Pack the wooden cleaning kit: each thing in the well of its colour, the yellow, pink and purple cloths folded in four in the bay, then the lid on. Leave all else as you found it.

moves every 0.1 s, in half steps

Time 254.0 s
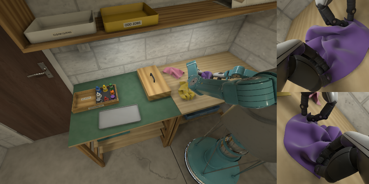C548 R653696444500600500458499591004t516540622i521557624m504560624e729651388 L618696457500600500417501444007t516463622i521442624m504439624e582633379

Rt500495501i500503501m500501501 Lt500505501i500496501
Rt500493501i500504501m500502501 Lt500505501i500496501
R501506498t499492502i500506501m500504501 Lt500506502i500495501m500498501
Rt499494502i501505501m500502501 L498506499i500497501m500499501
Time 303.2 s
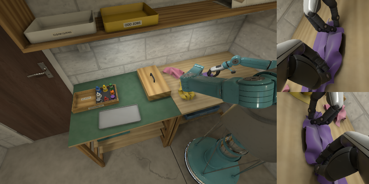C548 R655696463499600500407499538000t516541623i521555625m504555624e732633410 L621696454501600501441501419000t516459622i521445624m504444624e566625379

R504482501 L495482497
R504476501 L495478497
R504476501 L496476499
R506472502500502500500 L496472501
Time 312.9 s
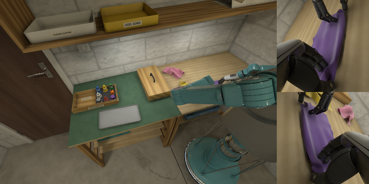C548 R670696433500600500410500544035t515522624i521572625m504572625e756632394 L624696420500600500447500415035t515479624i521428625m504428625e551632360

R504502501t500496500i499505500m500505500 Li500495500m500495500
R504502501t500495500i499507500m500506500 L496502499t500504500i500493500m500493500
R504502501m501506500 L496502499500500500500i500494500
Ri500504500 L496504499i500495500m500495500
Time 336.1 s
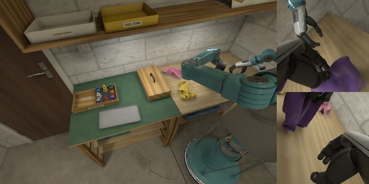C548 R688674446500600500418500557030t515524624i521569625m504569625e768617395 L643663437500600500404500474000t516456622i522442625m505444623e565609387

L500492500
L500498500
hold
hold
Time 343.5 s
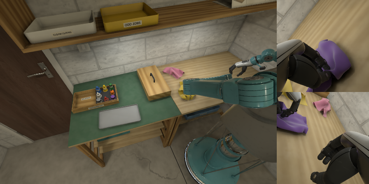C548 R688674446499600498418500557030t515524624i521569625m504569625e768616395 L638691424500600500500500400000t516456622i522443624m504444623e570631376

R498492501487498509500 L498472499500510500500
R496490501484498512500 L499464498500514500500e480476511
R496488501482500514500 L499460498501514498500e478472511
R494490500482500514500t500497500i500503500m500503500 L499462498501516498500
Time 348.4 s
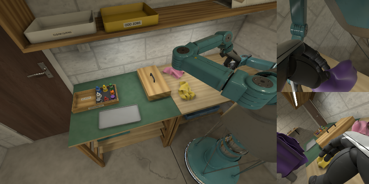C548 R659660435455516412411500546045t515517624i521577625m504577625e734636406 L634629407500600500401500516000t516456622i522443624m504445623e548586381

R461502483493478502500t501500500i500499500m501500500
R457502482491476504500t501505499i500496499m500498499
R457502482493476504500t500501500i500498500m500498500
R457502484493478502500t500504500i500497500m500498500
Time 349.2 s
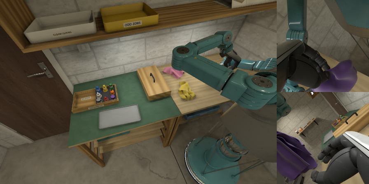C548 R642660429478506403402499522031t516525624i521570625m504572625e707633414 L634629407500600500401500516000t516456622i522443624m504445623e548586381

R469500500
R477500500
R487500501
R496500501
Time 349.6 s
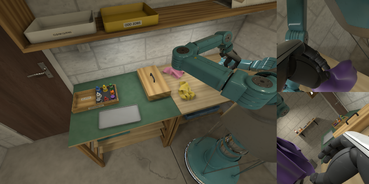C548 R637660429478507403402499522036t515522624i521572626m504572625e702632414 L634629407500600500401500516000t516456622i522443624m504445623e548586381

hold
hold
hold
hold
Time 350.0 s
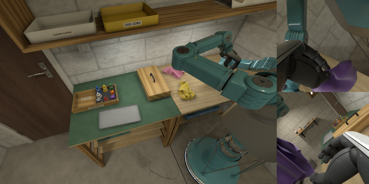C548 R637660429478507403402499522036t515522624i521572626m504572625e702632414 L634629407500600500401500516000t516456622i522443624m504445623e548586381

hold
R499502496t500501500i500498500m500499500
R497502489t500502500m501500500
R496502484t501509499i500494499m500498500
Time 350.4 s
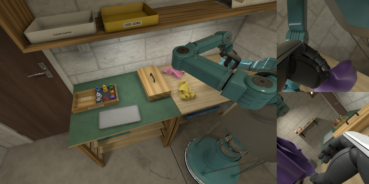C548 R637660428478507403402499522034t515522624i521571626m504572625e703633413 L634629407500600500401500516000t516456622i522443624m504445623e548586381

R497502481500498500500t500501500i500499500m500500501e520510493
R495502478t500508499i500494499m500497500e520510493
R495502478t499498500i500501500m500498500
R494500478499500498500t500498501
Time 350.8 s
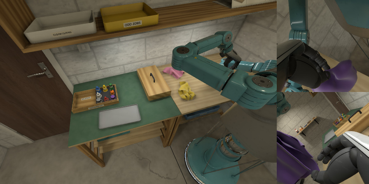C548 R636660424479507402402499521025t515528624i521566625m504570625e708635411 L634629407500600500401500516000t516456622i522443624m504445623e548586381

R494500478t500496501
R495502478500500500500
R495502478
R498500485
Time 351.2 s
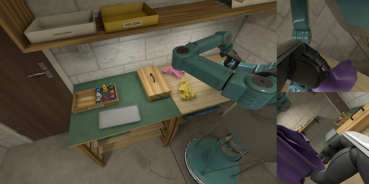C548 R635661419479507402402500521030t515525625i521569625m504569625e711638409 L634629407500600500401500516000t516456622i522443624m504445623e548586381

R498500491
hold
hold
R500500500t500504500i500498500m500497500
Rt500506500i500496500m500495500
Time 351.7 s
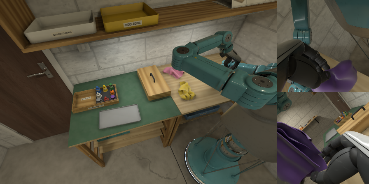C548 R635661418479507402402500521029t515525625i521569625m504569625e712639408 L634629407500600500401500516000t516456622i522443624m504445623e548586381

Rm500495500
Rt500505500i500496500m500495500
Rt500504500i500496500m500495500
Rt500505500i500496500m500495500
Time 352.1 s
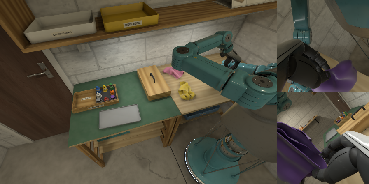C548 R635661418479507402402500521017t515532625i521564625m504562625e712639408 L634629407500600500401500516000t516456622i522443624m504445623e548586381

Rt500505500i500496500m500495500
Rt500505500i500496500m500495500
Rt500505500i500496500m500495500
Rt500505500i500496500m500495500
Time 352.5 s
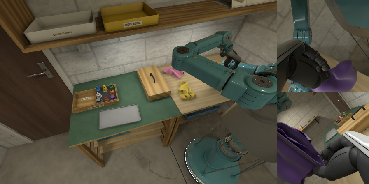C548 R635661418479507402402500521005t516537625i521559625m504556625e712639408 L634629407500600500401500516000t516456622i522443624m504445623e548586381

Rt500505500i500496500m500495500
Rt500505500i500495500m500495500
Rt499506500i500495500m500495500
Ri500495500m500494500
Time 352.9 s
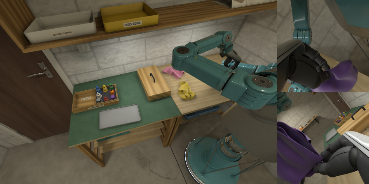C548 R635661418479507402402500521000t515541626i521555626m504552626e712639408 L634629407500600500401500516000t516456622i522443624m504445623e548586381

Rt500507499i500493499m500495499
Rt500503498i500492498
Rt501510497i500495498m500495497
Rt501521493i499490496m501493496
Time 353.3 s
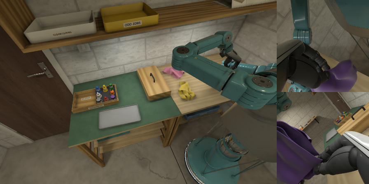C548 R635661418479507402402500521000t515539626i522552626m504549626e712639408 L634629407500600500401500516000t516456622i522443624m504445623e548586381

Rt502530489i498485493m501491495
Rt503532487i498482492m501490494
hold
Rm501490495
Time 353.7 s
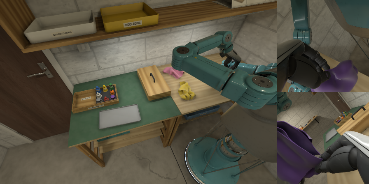C548 R635661418479507402402500521000t513543625i517554626m502548626e712639408 L634629407500600500401500516000t516456622i522443624m504445623e548586381

hold
hold
hold
hold
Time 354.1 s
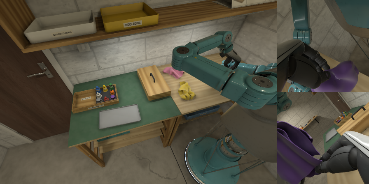C548 R635661418479507402402500521000t512542625i516554626m502548626e712639408 L634629407500600500401500516000t516456622i522443624m504445623e548586381

hold
hold
hold
hold
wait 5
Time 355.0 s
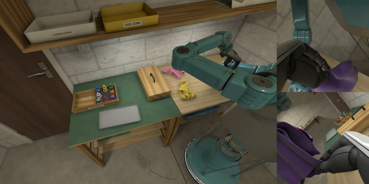C548 R635661418479507402402500521000t513542625i517554626m502548626e712639408 L634629407500600500401500516000t516456622i522443624m504445623e548586381

R504498509505504497500 L498504506500494500500
R509496519509510496500 L494510513500488500500
R517492529514516493500 L492518521500480500500e491498494
R521490537517518492500 L491522527500476500500
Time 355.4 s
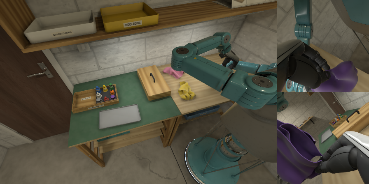C548 R636660421473514405404501527000t513542625i517554626m502548626e717638409 L633631410500600500400500507000t516456622i522443624m504445623e547586380

R522488541517520490500 L488522528500474500500
R520490541517522490500 L488524528501472498500
R521490539519522491500 L488524528500472500500
R521490539519522491500 L489522526500472500500
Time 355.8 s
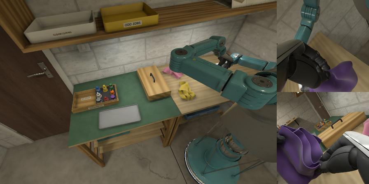C548 R640658430460529413409503542000t513542625i517554626m502548626e727636409 L630636416500600499401500487000t516456622i522443624m504445623e545587378

R521490539519522493500 L488522528500472500500
R521490539519522493500 L488524528500472500500
R521488539519522491500 L488524528502472501500
R519490536517520490500 L489522526502474501500
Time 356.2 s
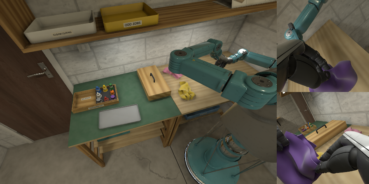C548 R644656439449543425418502557000t513542625i517554626m502548626e736633408 L628641422500600500406500466000t516456622i522443624m504445623e544589377

R514494526512514493500e527482501 L493516519500480500500e499498498
R508496517507510498500 L495510511500488500500e500496500
R504498507504504499500 L498504506e500498500
R501500502 L499502502e500500500
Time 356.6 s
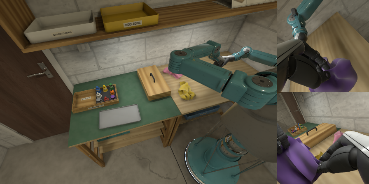C548 R646656444445550433422500563000t513542625i517554626m502548626e740631409 L627644425500600499410500457000t516456622i522443624m504445623e544589377

hold
hold
hold
hold
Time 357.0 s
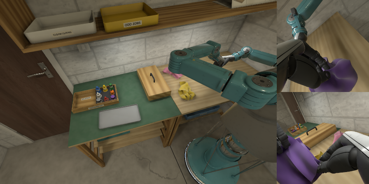C548 R646656444446550433422500563000t513542625i517554626m502548626e740630409 L627644425500600500410500457000t516456622i522443624m504445623e544589377

hold
hold
hold
hold
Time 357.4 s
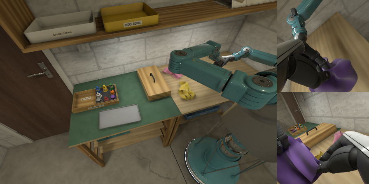C548 R646656444446550433422500563000t513542625i517554626m502548626e740630409 L627644425500600500410500457000t516456622i522443624m504445623e544588377

hold
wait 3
R502498501 L498498499500498500500
R502496501502502499500 L494498498500496500500t501491496i498508497m500499500
R502492501 L493498496500496500500t500508501i499495500m500490502
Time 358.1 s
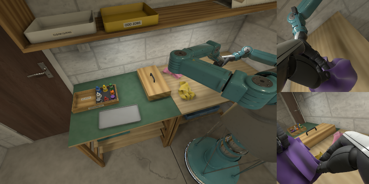C548 R646655444445551434423500564000t513542625i517554626m502548626e740630409 L626644425500600500411500455000t515456622i521442624m504444623e544588377

R502490501502502499500 L491498495500494500500t500522503i499485501m500484502
R504488501503504497500 L490498497500494500500t500525503i500483501m500483502
R504488501 L490498497500494500500
R504490501502502499500 L491500495m500495500
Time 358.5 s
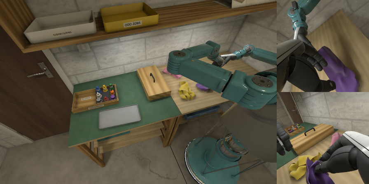C548 R647653444445553435424500565000t513542625i517554626m502548626e742629409 L624643424500600500412500452038t515479625i521426625m504426626e542588375

R504490501502502499500 L490502497500496500500t500499500i500502500m500502500
R504486501503504495500 L490504499497492497500t500503500i500498500m500498500
R504482501506506493500 L487504501492488492500t500509500i500492500m500492500
R504474501509510490500 L485504502487484488500t500511500i500489500m500489500
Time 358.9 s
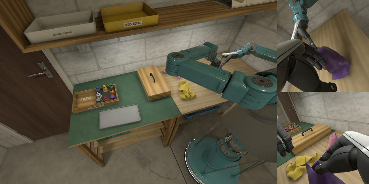C548 R648650445445558440427501568000t513542625i517554626m502548626e745627409 L622644424504600496416501446048t515485625i521422625m504422626e540589373

R506468502511512489500 L485506502483480485500
R508464502512512487500 L485508502482478483500
R508466500512512487500 L482510504482478483500
R508464502512512487500 L481510503482480483500
